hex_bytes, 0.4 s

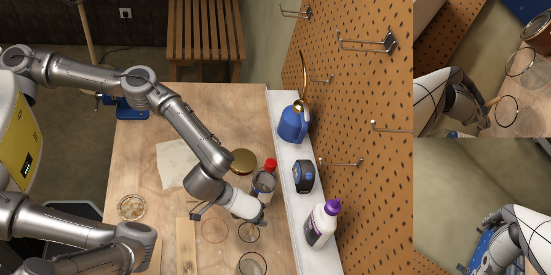R -55 653 29, 99 8 11, 11 -3 -99, 104, tips 9 -10 133, 25 112 135, 7 113 135, -11 113 131. L 188 990 447, 34 92 17, -86 23 45, 0, tips 18 -43 122, 19 -62 124, 7 -49 68, -12 -47 60. Camera 1122, 4 80 60, 100 -5 0

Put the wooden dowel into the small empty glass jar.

8007FF8018008008000008008008008008008008008008008008008008C985493C800800800FF7800800800800800800800800800800800800
